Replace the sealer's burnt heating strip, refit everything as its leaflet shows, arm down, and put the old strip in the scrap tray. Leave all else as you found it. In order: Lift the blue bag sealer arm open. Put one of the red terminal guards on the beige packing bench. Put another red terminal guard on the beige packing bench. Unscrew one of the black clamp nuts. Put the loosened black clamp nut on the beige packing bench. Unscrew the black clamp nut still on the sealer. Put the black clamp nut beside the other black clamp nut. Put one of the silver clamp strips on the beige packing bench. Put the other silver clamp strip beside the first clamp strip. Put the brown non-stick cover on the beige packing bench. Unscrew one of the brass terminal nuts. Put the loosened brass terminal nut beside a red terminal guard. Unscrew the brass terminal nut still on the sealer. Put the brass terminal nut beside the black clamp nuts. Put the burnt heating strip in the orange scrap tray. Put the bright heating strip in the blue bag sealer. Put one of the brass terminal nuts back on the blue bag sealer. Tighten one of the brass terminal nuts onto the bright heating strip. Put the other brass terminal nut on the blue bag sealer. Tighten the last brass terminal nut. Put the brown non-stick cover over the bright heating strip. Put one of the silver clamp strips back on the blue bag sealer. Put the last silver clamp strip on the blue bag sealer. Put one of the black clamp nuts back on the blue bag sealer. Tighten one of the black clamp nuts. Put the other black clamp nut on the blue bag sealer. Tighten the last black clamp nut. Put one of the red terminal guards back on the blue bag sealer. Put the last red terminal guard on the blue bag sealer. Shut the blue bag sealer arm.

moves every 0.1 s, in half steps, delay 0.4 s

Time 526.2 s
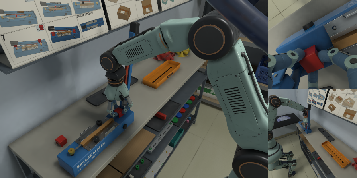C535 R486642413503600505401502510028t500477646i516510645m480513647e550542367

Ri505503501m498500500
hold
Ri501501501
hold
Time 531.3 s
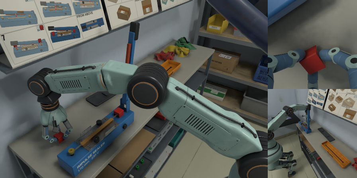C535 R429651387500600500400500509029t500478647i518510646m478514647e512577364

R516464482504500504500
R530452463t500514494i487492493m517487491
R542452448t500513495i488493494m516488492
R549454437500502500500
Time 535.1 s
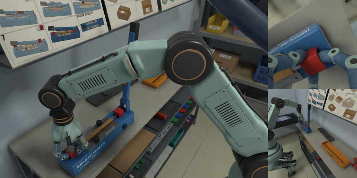C535 R450643361499600501400499509027t500480645i516510644m479514646e531551353

R500496500t500519491i478487487m524485487
Rt500501500i499500500m501500500
Rt500498500i502501500m499501500
Rt500496500i503502500m497502500
Rt500492500i508504500m494503500
Rt500490500i510505500m493502500
Rt500493500i508503501m496501500
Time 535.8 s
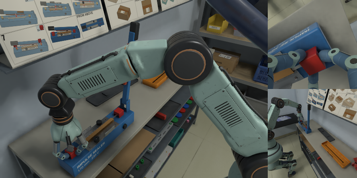C535 R449642361499600501400499509028t500479646i516511645m479514646e531550353

Rt500497500m499499500
Ri501500501
hold
hold
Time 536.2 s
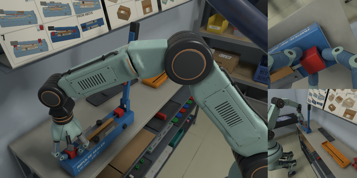C535 R449642361499600500400499509043t500471646i523515646m473517646e531550353

R500480500t500490500i509505500m492504500
R504458504502502498500
R522448516513508495500
R543448533523518492500
R555442546515526496500
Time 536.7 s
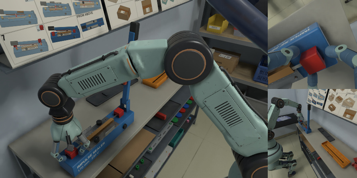C535 R450642361499600500400499509048t500468646i528516647m472516646e531550353

R563438553498530504500
R568436560481534512500
R570436560468536519500
R570436560459538524500
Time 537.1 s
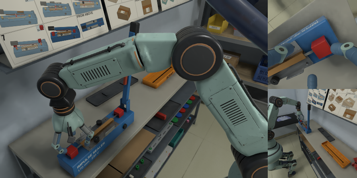C535 R454632365502600509401501516067t500458646i536521647m464520647e536546352

R570436560453540527500
R570438560451538529500
R568440560450538531500
R568442560452538533500
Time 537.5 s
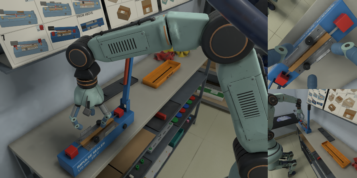C535 R469618377495600497408496540068t500458646i537521647m464521647e553537356

R568444562452536533500
R566446563454534533500
R565448567458534536500
R565452569462532538500
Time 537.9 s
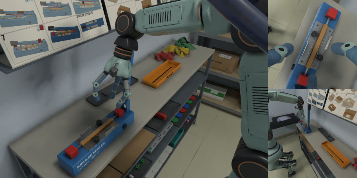C535 R483604389468589468425497566068t500458646i537521647m464521646e569531356

R563456571464532538500
R561458573466530541500
R558460577469528541500
R550460580475526542500
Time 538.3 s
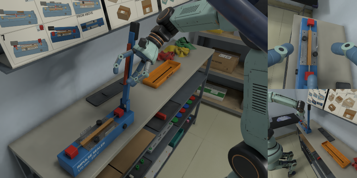C535 R497591402436562455445505584068t500458646i537521647m464521646e574530355

R538456580481522542500
R520452581488512541500
R504450577492506537500
R495462564495502532500
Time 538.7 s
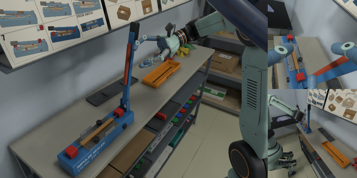C535 R510580418412528461463512592068t500458646i537521647m464521646e575532363

R493476546495500524500
R495490524497500514500
R497498506497500506500
hold
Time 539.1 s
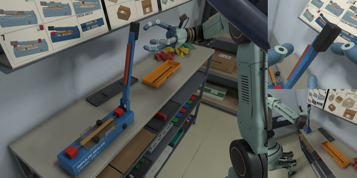C535 R516568436405497470470511595068t500458646i537521647m464521646e576536375

hold
R498502500
hold
R498502500
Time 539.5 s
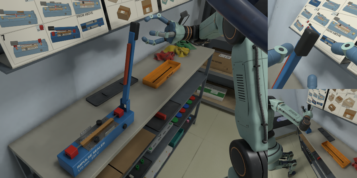C535 R515564443406486470469510595068t500458646i537521647m464521646e575539382

hold
hold
R498500500
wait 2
R485498494
R467496486
R454496481
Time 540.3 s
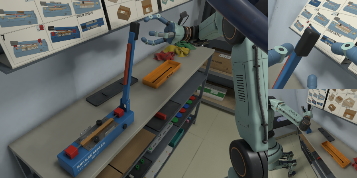C535 R515565442406485470469510595068t500458646i537521647m464521646e575539382

R448494480
R456494483500500498500
R469496489
R485496494
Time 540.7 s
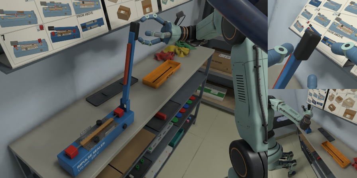C535 R510564440406485470469510594068t500458646i537521647m464521646e574539381

hold
R500500500
hold
hold
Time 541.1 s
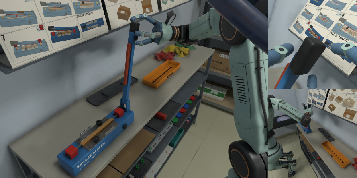C535 R502563437406486470468510594068t500458646i537521647m464521646e572538378

hold
R502500500
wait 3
Rt500511500i489494500m510494500
hold
Rt500511500i489494500m510494500
Rt500501499i499499499m501500499
R500500502t500508497i492495496m509494496
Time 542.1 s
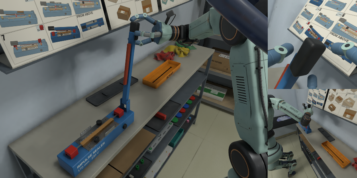C535 R502563437406486470469510594068t500458646i537521647m464521646e572537377

Rt500516494i483489491m518489491
Rt500521493i478487490m522487490
Ri482488491
R497498492504500498500t500522492i485487492m514487492
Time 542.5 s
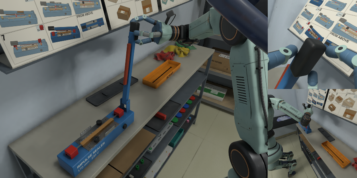C535 R502563437406486470469510594051t500464647i527516647m472517647e572537377

R486494476511500493500t500523492i491487494m509487494
R469490452517500488500t500522493i490487494m510487494
R453488431524500482500
R444492420530500479500
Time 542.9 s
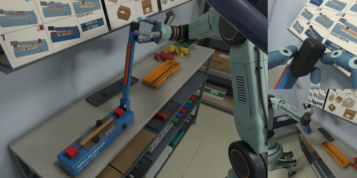C535 R501563437406486470469510594035t500466646i514515642m486515642e572537377

R441498413533500477500
R439508409535500476500
R437516409535500474500
R437524409535500474500
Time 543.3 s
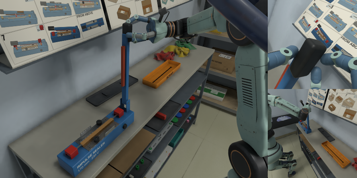C535 R494561426405500469469499595034t500466646i513515642m486515642e572534368

R441534413535500476500
R443542415535500476500
R444550418535500474500
R448558422535498474500
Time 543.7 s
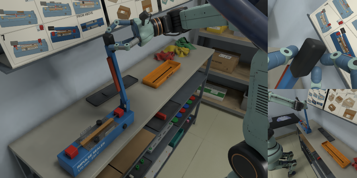C535 R480564407407525473468481593033t500466646i513515642m487515642e576529351

R452564426535498476500
R455572431535500476500
R459578435535500476500
R462582442535498476500
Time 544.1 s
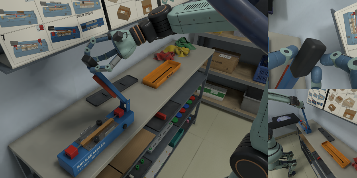C535 R467574389414548483463464586033t500466646i513515642m487516642e584528343

R467582448533498477500
R471584455531498477500
R474590459531500477500
R478594463533500477500
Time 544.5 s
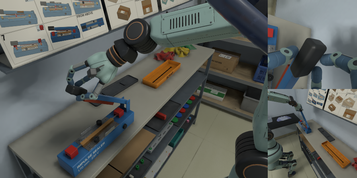C535 R457590375424565498455451575033t500467646i513516642m488516642e585528347

R481590470530498479500
R486580476526500483500
R492560485520500486500
R495542489513500489500
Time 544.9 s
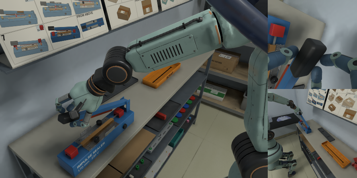C535 R451608366436575514446443562033t500467646i512516642m488516642e574530350

R499522494507500495500
hold
hold
Ri492489494m509489494
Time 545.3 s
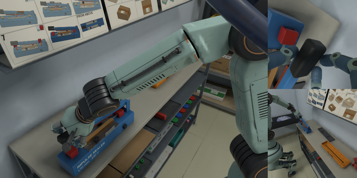C535 R448624363445579528439440551033t500467647i511516642m488516642e560533350

Rt500518494i495490496m506490496
Rt500507498i507497501m494497501
Rt500495500i519504504m481504504
Rt500491500i523507504m477506504
Rt500491500i525507504m476506504
R500502500i516503501m485503501
Rt500498500i506500500m495501500
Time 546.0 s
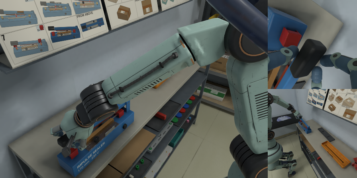C535 R448625362446579529438440550034t500467647i512517642m487516642e557534349

Ri500498500m501499500
Rt500501500
Ri498499500
hold
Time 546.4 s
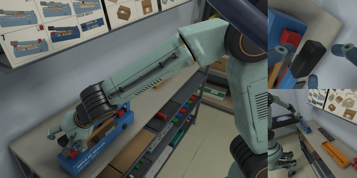C535 R448625362446579529438440550070t500458647i537523647m463522647e557534349

hold
R511484495t500493500i506504500m494504500
R521468488t500481500i516510500m483510500
R530456485t500480500i517510500m482510500
R534448482
R541442472
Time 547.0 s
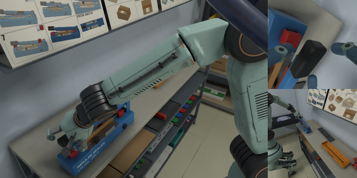C535 R448625362447579529438440550068t500458647i537521646m464521647e557534349

R550438467
R552438465
R548440467
R535454474
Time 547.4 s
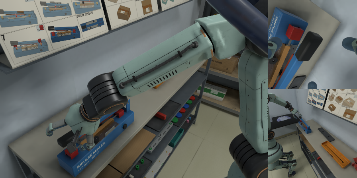C535 R455615358446579529438440550107t500438647i553531647m446531647e566531349

R524468480
R513484489
hold
hold
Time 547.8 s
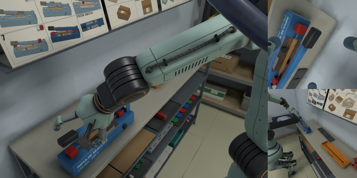C535 R466602351446579529438439550109t500437647i554531647m445531647e580529351

hold
hold
hold
hold
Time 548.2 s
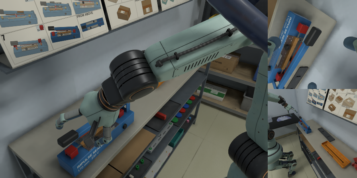C535 R468599349446579529438440550109t500437647i554531647m445531647e583529352

hold
hold
hold
hold
